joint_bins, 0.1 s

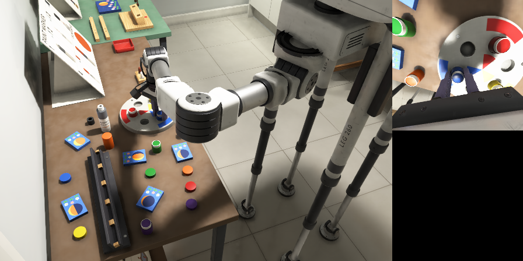R joints -15 100 96 124 86 79 50, 519 -292 793, 1 0 -100, 38 -93 0, 28. Torso joints 543. Base. Camera 870 481 1534, -39 -60 -70, -84 54 1

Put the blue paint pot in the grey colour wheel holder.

128 128 128 128 128 128 128 47 128 128 128 128
